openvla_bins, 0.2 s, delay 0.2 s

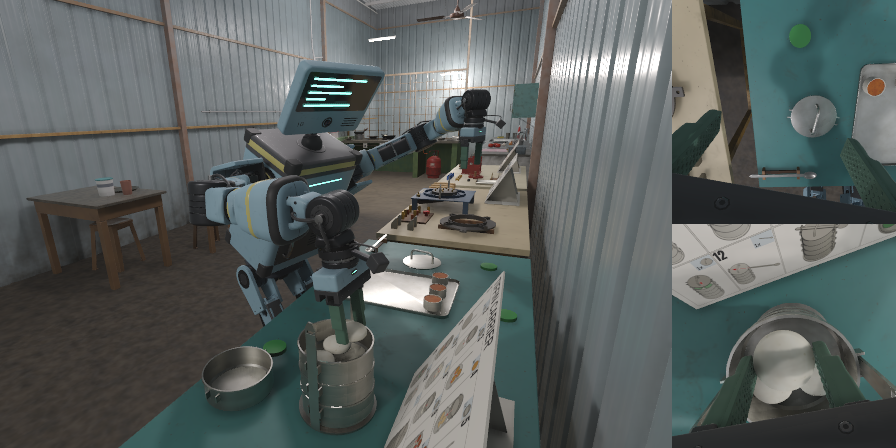R 27 183 649, 15 97 20, -53 25 -81, 52. L 471 -213 1287, 3 96 29, -65 23 -72, 110. Base. Camera 534, -3 -96 -28

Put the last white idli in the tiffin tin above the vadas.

129 146 132 128 129 128 116 128 128 128 128 128 128 255 128 128 128
